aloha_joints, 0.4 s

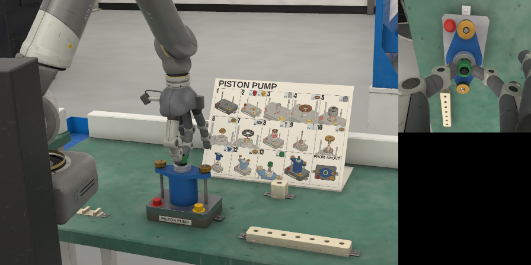R joints 62 22 39 124 -34 47 -12, 441 -199 174, 0 0 -100, 99 -14 0, 20, tips 0 -23 176, 30 94 177, 0 20 178, -30 95 177. Torso joints 842. Base. Camera -1073 -658 745, 92 25 -31, 25 -97 -4
[1.085, 0.384, 0.686, 2.165, -0.596, 0.825, -0.212, 0.13, 0.000, -0.023, 0.176, 0.030, 0.094, 0.177, 0.000, 0.020, 0.178, -0.030, 0.095, 0.177, 0.842, 0.000, 0.000, 0.000]

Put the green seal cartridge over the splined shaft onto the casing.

[1.072, 0.401, 0.672, 2.170, -0.608, 0.802, -0.190, 0.08, 0.000, -0.022, 0.175, 0.030, 0.094, 0.177, 0.000, 0.018, 0.177, -0.030, 0.094, 0.177, 0.842, 0.000, 0.000, 0.000]
